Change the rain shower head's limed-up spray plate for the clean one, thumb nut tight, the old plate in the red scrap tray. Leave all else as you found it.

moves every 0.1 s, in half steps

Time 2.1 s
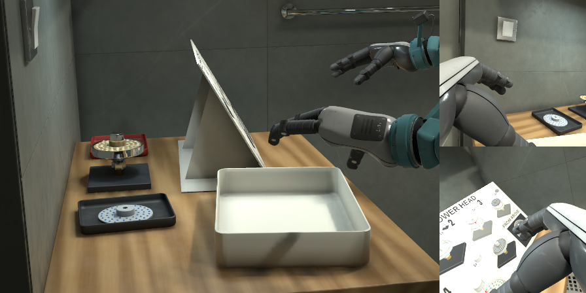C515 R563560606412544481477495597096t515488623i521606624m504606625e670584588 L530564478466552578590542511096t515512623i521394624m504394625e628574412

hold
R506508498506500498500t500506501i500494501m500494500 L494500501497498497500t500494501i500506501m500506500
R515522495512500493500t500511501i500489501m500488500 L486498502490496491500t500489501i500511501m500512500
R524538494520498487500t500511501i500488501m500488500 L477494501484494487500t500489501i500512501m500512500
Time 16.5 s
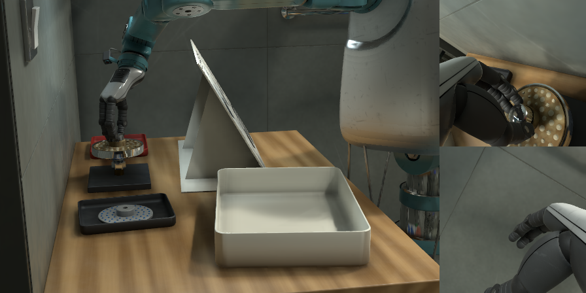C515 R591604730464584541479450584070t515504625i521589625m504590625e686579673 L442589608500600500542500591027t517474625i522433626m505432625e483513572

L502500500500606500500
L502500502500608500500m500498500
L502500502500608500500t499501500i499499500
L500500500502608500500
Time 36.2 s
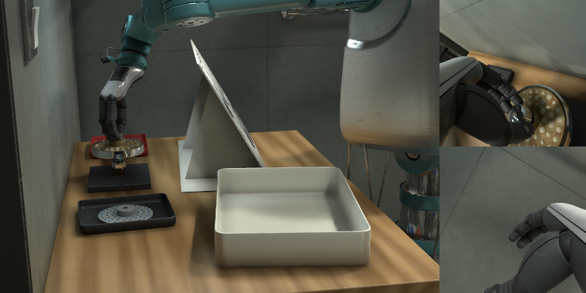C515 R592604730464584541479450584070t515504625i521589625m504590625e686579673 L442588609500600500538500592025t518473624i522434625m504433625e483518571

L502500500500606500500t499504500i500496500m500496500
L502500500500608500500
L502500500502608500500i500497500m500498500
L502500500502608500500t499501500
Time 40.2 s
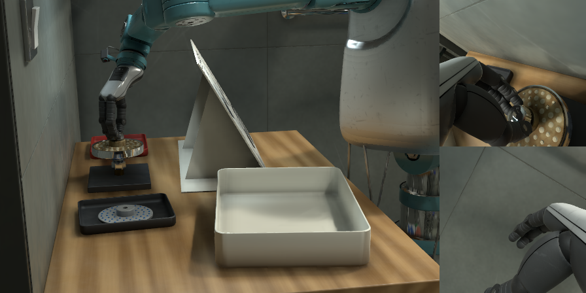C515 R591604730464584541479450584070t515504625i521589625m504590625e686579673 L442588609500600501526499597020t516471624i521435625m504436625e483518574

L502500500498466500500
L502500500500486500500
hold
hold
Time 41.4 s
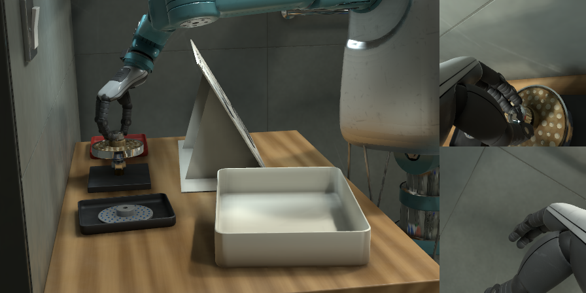C515 R592604730464584541479450584070t515504625i521589625m504590625e686579673 L442588609500600500570500571029t516475624i521431626m504431625e486517562

L502500502500608500500t499502500
L502500500502608500500t499501500
L502500498502608500500
L502498498502606500500
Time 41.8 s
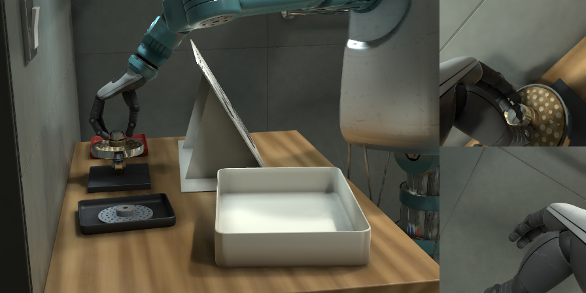C515 R592604730464584541479450584070t515504625i521589625m504590625e686579673 L442588609501600499600499502033t515477624i521429626m504429625e495516546

L502498500502596500500e540494451
L500500498502586500500
L498500498502580500500
L498498498502572500500
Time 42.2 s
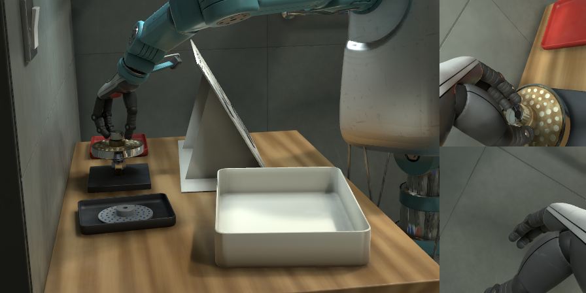C515 R592604730464584541479450584070t515504625i521589625m504590625e686579673 L443589608501600499581499441033t515477624i521429626m504429625e501514538

L498498500502566500500
L498498500500566500500t500497500i500504500m500503500
L498500500500568500500t500495500i500506500m500505500
L498500500502568500500t500495500i500506500m500505500
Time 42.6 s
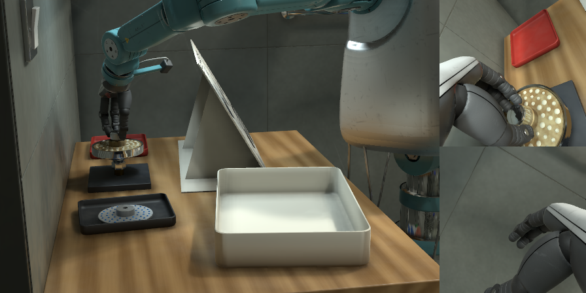C515 R592604730464584541479450584070t515504625i521589625m504590625e686579673 L443588608501600499544499410028t515475624i521432626m504431625e499514540

L500500500502568500500t500495500i500501500m500505500
L502500500500560500500t500496500m500501500
L502500500500546500500t500496499i500506498m501502499
L500498500500526500500t500490497i499511497m501504498
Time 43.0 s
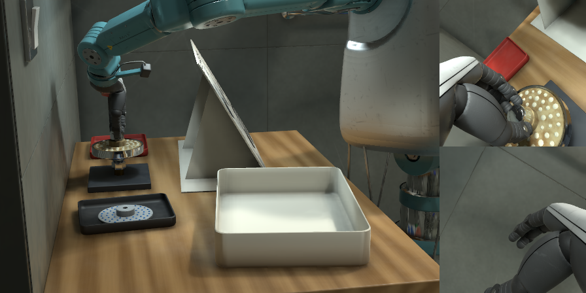C515 R591604730464584541479450584070t515504625i521589625m504590625e686579673 L443588608500600500504500400023t516472625i521433626m504434626e495516546

L500500500500506500500t500488497m500505498
L500500500500480500500m500505498
L500500498500458500500t500487496
L500500498500444500500i500509498
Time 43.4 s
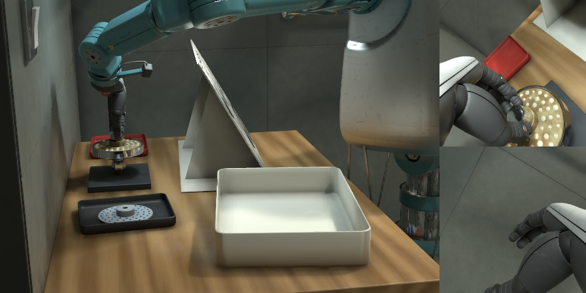C515 R592604730464584541479450584070t515504625i521589625m504590625e686579673 L443588608501600500515500401021t515471624i521435625m504435625e496516544

L500500500500436500500t501486496i500510498m501506498
Re500498500 L500500500500434502500t501485496i499512497e523498473
L500500500500436502500t502483495m500507498
L500500500500436500500t502484495i499512496
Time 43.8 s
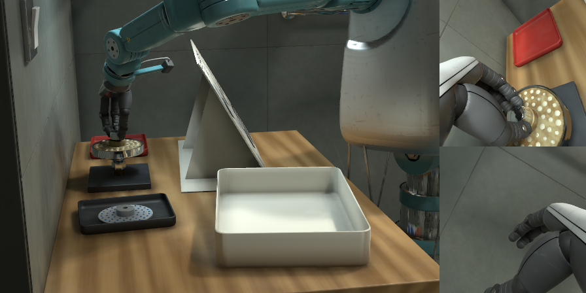C515 R592604730464584541479450584070t515504625i521589625m504590625e686579673 L443588609500600499557500418021t515471624i521435626m504434625e500515539

L500500500500436498500
L500500500500432500500
L500500500500424500500
L498500500500416500500
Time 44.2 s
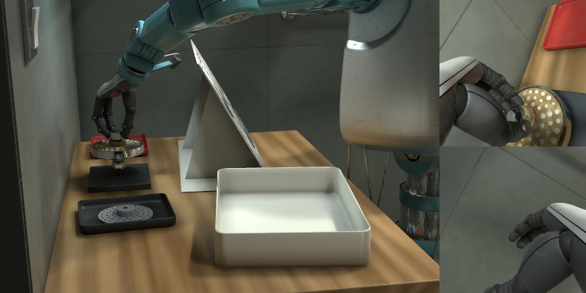C515 R591604730464584541479450584070t515504625i521589625m504590625e686579673 L443588609501600500589500454020t515470624i522435625m503434625e500514539

L498500500500406500500
L498500498498398500500
L498500498498394500500
L498500498498394500500e451504582
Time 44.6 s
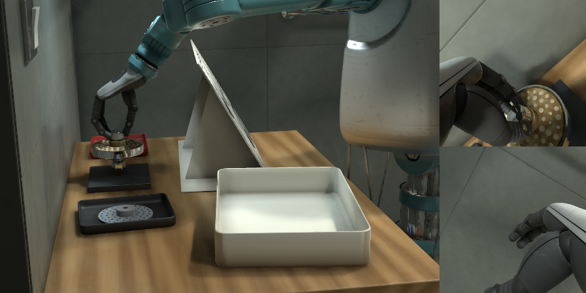C515 R592604730464584541479450584070t515504625i521589625m504590625e686579673 L442588609500600500597500523020t516471624i522436625m504435625e492516550

L500500498500394500500
L500498498498394500500
L500500498498394500500
L500500498498398500500
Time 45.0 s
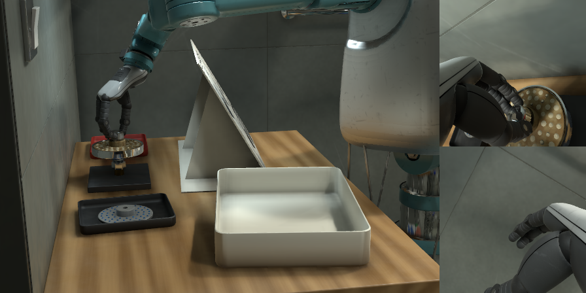C515 R591604730464584541479450584070t515504625i521589625m504590625e686579673 L442588609500600500554500584020t516471624i522436625m504435625e485518567

L500498498500416500500e484504563
L502498498500440500500
L502498500500468500500
hold
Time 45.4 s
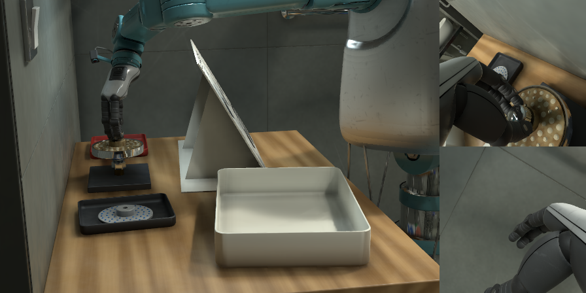C515 R591604730464584541479450584070t515504625i521589625m504590625e686579673 L442588609500600500511500599020t517471624i522436625m504436625e482519576

hold
L502500500500504500500t500486496i499509497m501505498
L502500500500510500500t500495499i500504499m500502499
L502498500500524500500t500501500i500499500m500499500
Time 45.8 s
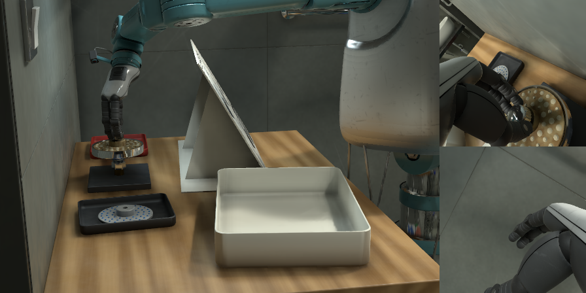C515 R591604730464584541479450584070t515504625i521589625m504590625e686579673 L442588609500600500512500599021t517471624i522435625m504435625e482519576

L502498500500542500500i500499500
L500500500500570500500t499501500i500498500m500498500
L500500500502594500500t499502500i500498500m500497500
L502500500502606500500t499505500i500496500m500494500
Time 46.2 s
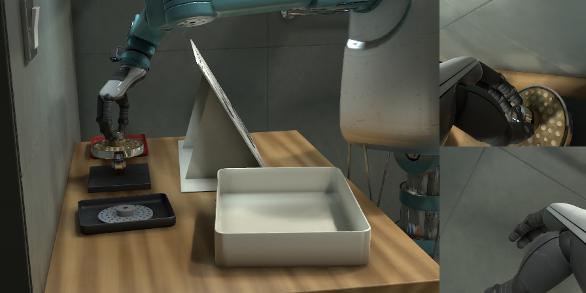C515 R592604730464584541479450584070t515504625i521589625m504590625e686579673 L442588609500600500555500584026t517474624i522433625m504433625e485518567

L502500500500608500500t498505500
L502500502500608500500t499503500i499497500m500497500
L502500502500608500500t499501500i499499500
L502498500502608500500
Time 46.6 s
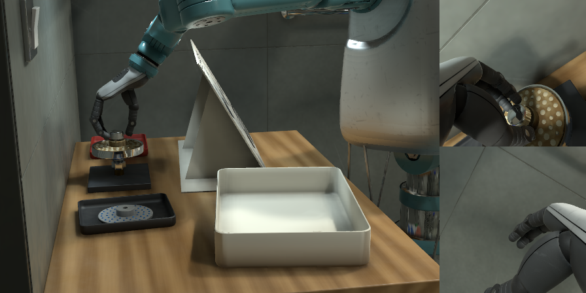C515 R592604730464584541479450584070t515504625i521589625m504590625e686579673 L442588609501600499598500522034t516478624i521429625m504428625e492516550

L502498498502608500500
L502498498502598500500
L500500498502588500500e529498467
L500500498502580500500
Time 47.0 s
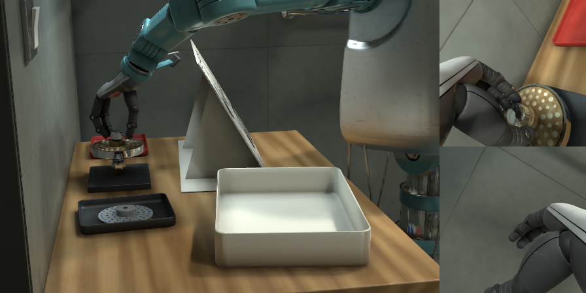C515 R592604730464584541479450584070t515504625i521589625m504590625e686579673 L443588609501600499588499453034t516478624i521429625m504428625e500514539

L498498498502572500500
L498496500502568500500
L498498500502566500500t500497500i500503500m500503500
L498500500502566500500t500494500i500505500m500505500
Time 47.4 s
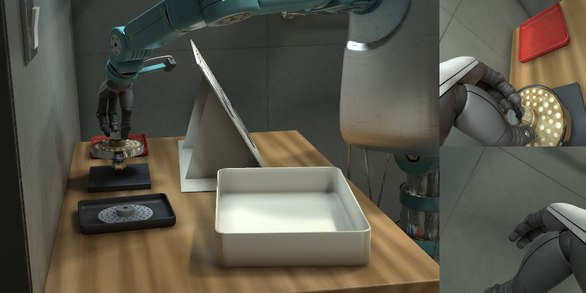C515 R592604730464584541479450584070t515504625i521589625m504590625e686579674 L443588608501600499555499416033t516478624i521430625m504429625e500514539

L500500500500568500500i500505500m500505500
L500500500500570500500t499495500i500506500m500505500
L500500500502560500500t499496500i500501500m500502500
L500500500502546500500t500498499i500503499
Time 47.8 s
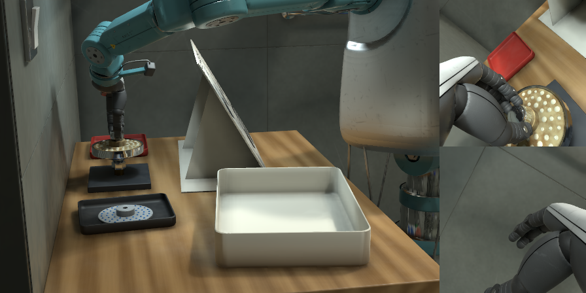C515 R591604730464584541479450584070t515504625i521589625m504590625e686579674 L442588608500600500511500401024t515472625i521433626m503434626e496516544

L502500500500526500500t501491497i500507497m501503498
L502500500500504500500t501484495i499512496m501505497
L502500500500480500500t501483495i499512497m501506498
L500498500500458500500t501483495
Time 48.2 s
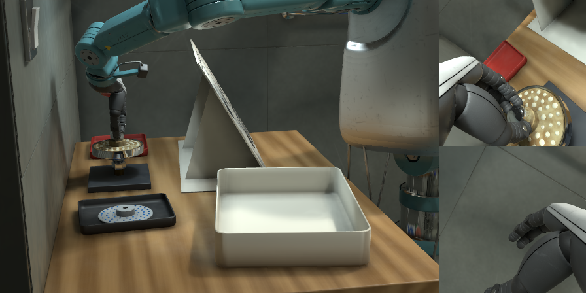C515 R591604730464584541479450584070t515504625i521589625m504590625e686579674 L443588608500600500506500400021t515471624i521435625m504434625e495516545

L500498500498444500500
L500500500498438500500m500506498
L500500500500436502500t503484495
Re500498500 L500500500502434502500e519498479
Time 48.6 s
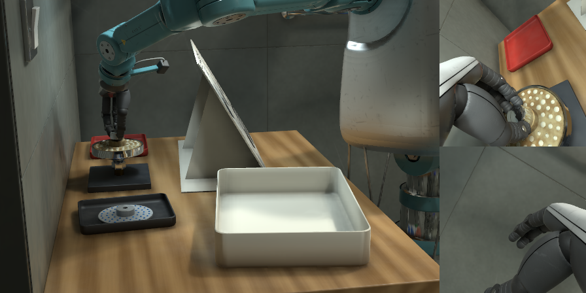C515 R592604730464584541479450584070t515504625i521589625m504590625e686579674 L443588609500600499547499412021t515471624i521435625m504434625e499514540

L500500500502434500500
L500500500500436498500
L500500500500432498500
L500500500500424500500
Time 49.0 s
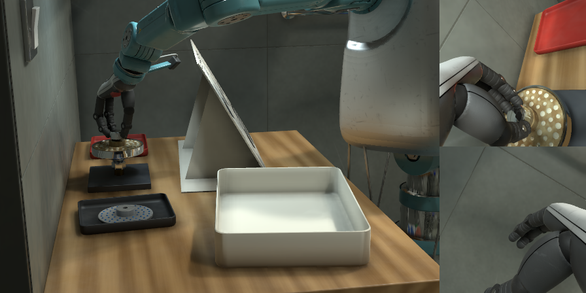C515 R591604730464584541479450584070t515504625i521589625m504590625e686579674 L443588609501600500582499442021t515470624i521435625m504434625e501514538

L500500500500416502500
L498500500498408500500
L498500500498398500500
L498500500498394500500e450506572
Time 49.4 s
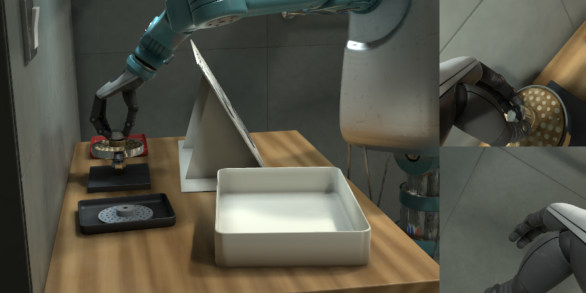C515 R592604730464584541479450584070t515504625i521589625m504590625e686579674 L442588609500600500600500504021t515470624i521435626m504434625e495516546

L498500498500394500500
L498498498500394500500
L500500498498394498500
L500500498498394498500e469506585
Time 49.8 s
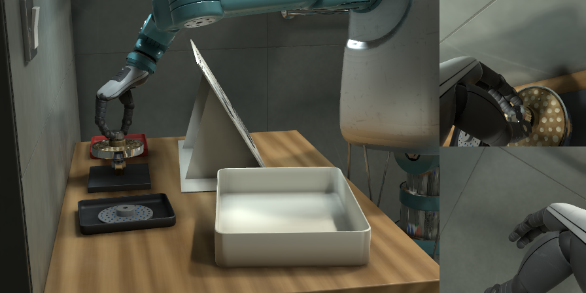C515 R592604730464584541479450584070t515504625i521589625m504590625e686579673 L442588609500600501570499572021t516471624i521435625m504435625e486517562

L500500498498396500500
L500498498498416500500
L500498500498440500500
L502500500500468500500
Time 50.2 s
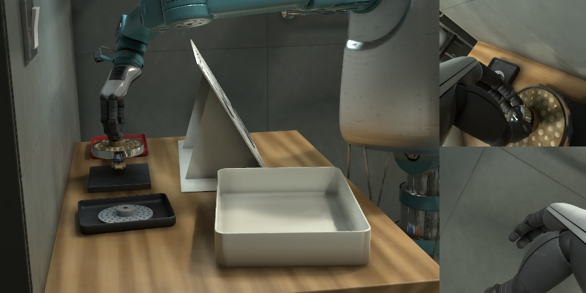C515 R591604730464584541479450584070t515504625i521589625m504590625e686579673 L442588609500600500515500599021t516471624i521435625m504435625e482519576

L502500500500488500500
Lt502485496i500510497m500504498
Lt502484495i500511496m500505498
hold
Lt501491498i499506498m500503499
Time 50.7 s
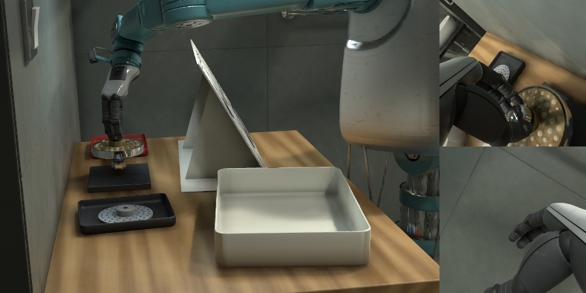C515 R591604730464584541479450584070t515504625i521589625m504590625e686579674 L442588609500600500509500600021t516471624i522435625m504435625e482519577

L500498500500506500500t500499500i499500500m501500500
L500498500500516500500t500501500i499499500m500499500
L500500500502528500500t500501500i500499500m500498500
L500500500502550500500t499502500i500498500m500498500
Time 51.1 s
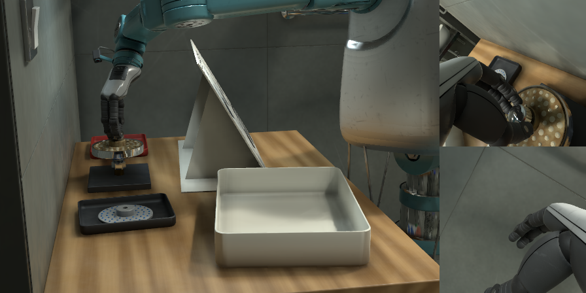C515 R592604730464584541479450584070t515504625i521589625m504590625e686579674 L442588609500600500520500598024t517473624i521433625m504434625e483519575

L500500500500578500500t499502500i500498500m500497500
L502500500500600500500t499504500i500496500m500496500
L502500500500606500500
L502500500500608500500
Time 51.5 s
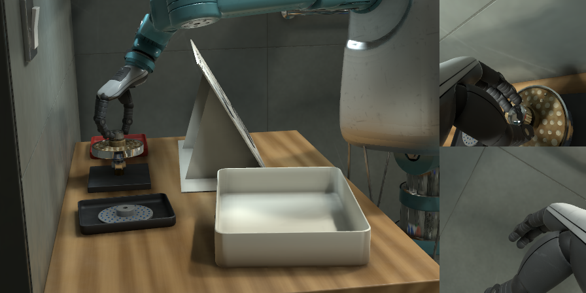C515 R592604730464584541479450584070t515504625i521589625m504590625e686579674 L442588609500600500575500566032t516476624i521429625m504430625e487518561

L502500500502608500500
L502500500502608500500
L502498500502606500500
L502498498502602500500t499500500
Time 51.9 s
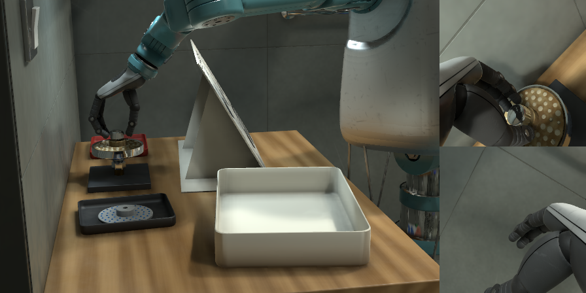C515 R592604730464584541479450584070t515504625i521589625m504590625e686579674 L443588609500600499600500494033t516477624i521429625m504429625e496515544

L500500498502592500500
Re500500498 L500500498502582498500e523500473
L498500498502576498500
L496498498502570500500
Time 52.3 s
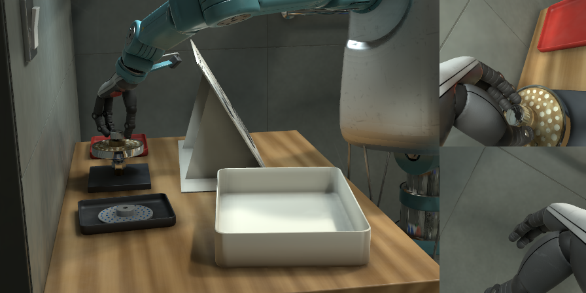C515 R592604730464584541479450584070t515504625i521589625m504590625e686579673 L443588609501600499577499437033t515477624i521429625m504429625e501515538

L498500498500566502500
L498500500500566502500t500495500i500505500m500505500
L500500500500568500500
L500500500502570498500i500505500m500505500
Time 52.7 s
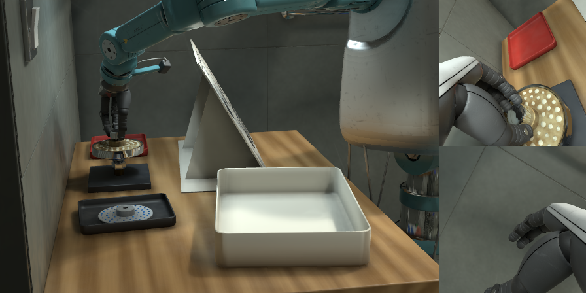C515 R592604730464584541479450584070t515504625i521589625m504590625e686579673 L443588608500600499540499408027t515474624i521432626m504432625e499515540

L500498500502566500500t500496500i500501500m501500500
L500498500500554500500t500501500i500501500m501500500
L500500500500538500500t500495499i499505499m500502500
L500500500t501488497i499509498m500505499
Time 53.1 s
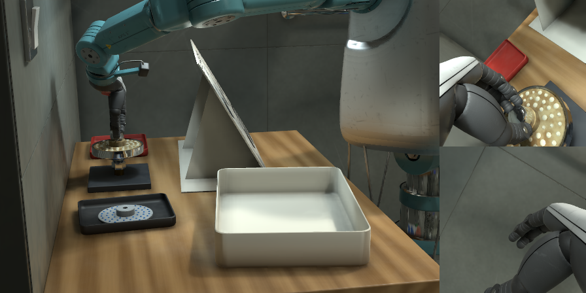C515 R592604730464584541479450584070t515504625i521589625m504590625e686579673 L442588608500600500502500400024t515473624i521433626m504433625e494516546

L502500500500494500500t502482495i499512497m500506498
L500500500500470500500t501483495
L500500500500452500500t501482495i500512497m500507498
L500500500500440500500i500512496
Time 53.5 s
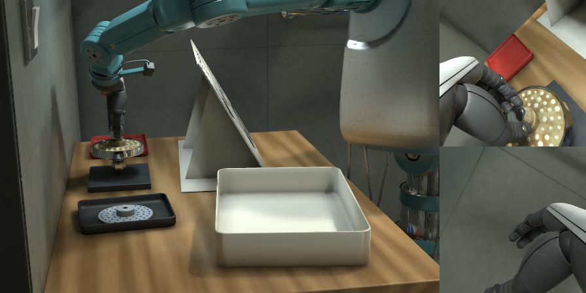C515 R592604730464584541479450584070t515504625i521589625m504590625e686579673 L443588608500600500519500402021t515471624i521435626m504435625e497515543

L500500500500436500500
L500500500500436500500
L500500500500436500500
L500500500500436500500e508502490
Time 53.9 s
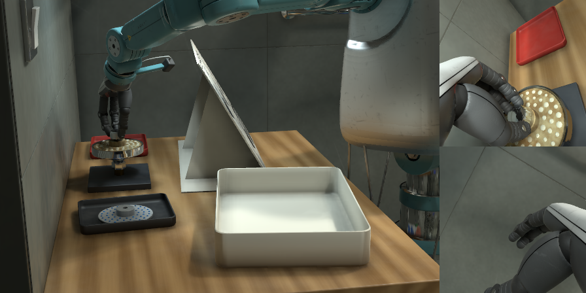C515 R592604730464584541479450584070t515504625i521589625m504590625e686579673 L443588609500600499560499420020t514471624i522435625m504435625e500514539

L500500500500434500500
L500500500500428500500
L500500500500420500500
L498500500500412500500
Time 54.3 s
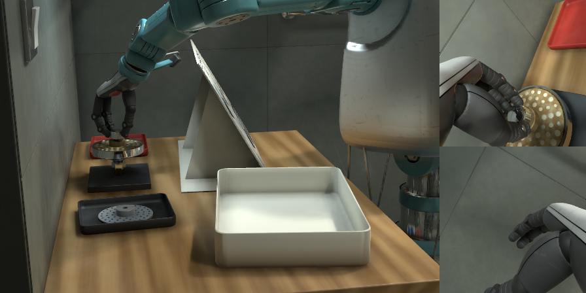C515 R591604730464584541479450584070t515504625i521589625m504590625e686580674 L443588609500600500592500460020t514470624i522435625m504435626e500515539

L498500500500404500500
L498500500500396500500t504483494m501507497e454508562
L498500500498394500500
L498500500498394500500e451500586
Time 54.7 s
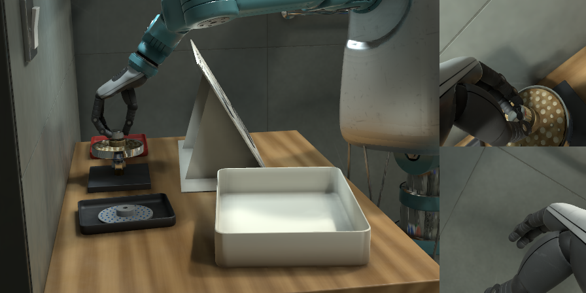C515 R592604730464584541479450584070t515504625i521589625m504590625e686579673 L442587609500600501595500530020t516471624i522435625m504435625e492516551

L500500500498394500500
L498496500498394500500
L500498500500394500500
L500498500500404500500t501483495m500506498
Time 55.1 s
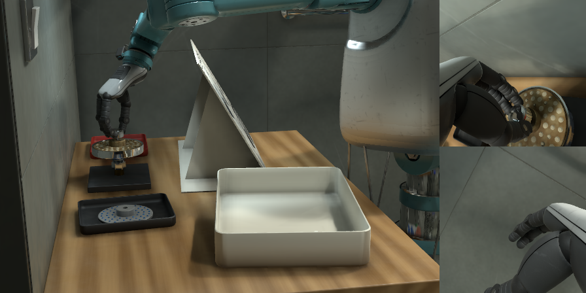C515 R592604730464584541479450584070t515504625i521589625m504590625e686579673 L442587609500600500548500588020t516471624i522435625m504435625e484518568

L500498500500424498500
L500498500500450498500
L500498500500476500500
L500500500
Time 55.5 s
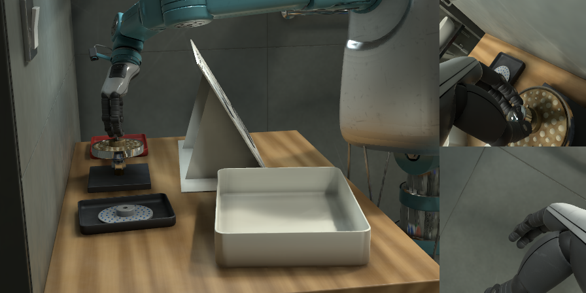C515 R592604730464584541479450584070t515504625i521589625m504590625e686579673 L442587609500600500510500600020t516471624i522435625m504436625e482519576

hold
hold
L500488500
L500476498500504500500
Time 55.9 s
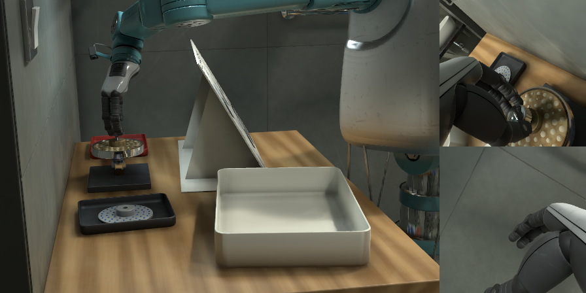C515 R591604730464584541479450584070t515504625i521589625m504590625e686579673 L442585609500600500510500599020t516471624i522435625m504436625e482519576

L500468490498514500500
L501468478498528498500t500483495
L503480462498546496500
L504494450500560496500
